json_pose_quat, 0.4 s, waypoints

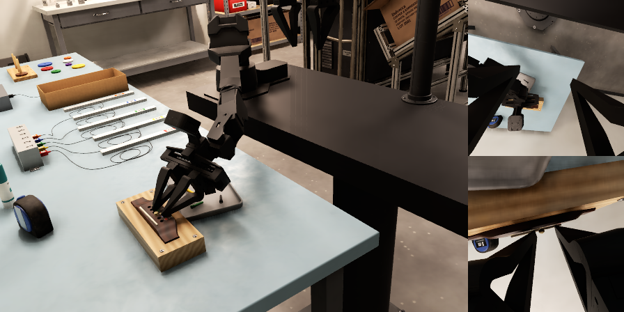R 587 34 52, 90 17 -41, -18 98 0, 24. L 283 76 277, 2 6 -100, 8 100 6, 66. Camera 816 633 449, -49 -75 -45, -81 58 -10
{"right": {"position": [0.587, 0.034, 0.052], "rotation": [0.540, -0.076, 0.837, 0.051], "gripper": 0.024}, "left": {"position": [0.283, 0.076, 0.277], "rotation": [0.011, 0.039, 0.999, 0.029], "gripper": 0.066}}

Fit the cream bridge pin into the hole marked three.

{"right": {"position": [0.584, 0.027, 0.058], "rotation": [0.535, -0.074, 0.840, 0.041], "gripper": 0.040}}
